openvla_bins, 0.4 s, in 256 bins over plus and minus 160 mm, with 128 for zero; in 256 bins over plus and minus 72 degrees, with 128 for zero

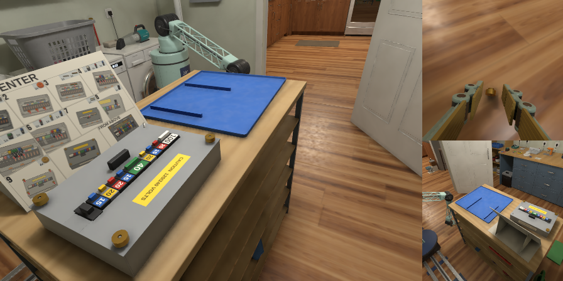R 305 68 2107, 60 54 59, 34 50 -80, 42. Base. Camera 1312, -9 -83 -55

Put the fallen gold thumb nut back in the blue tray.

130 147 142 128 129 128 62 128 128 128
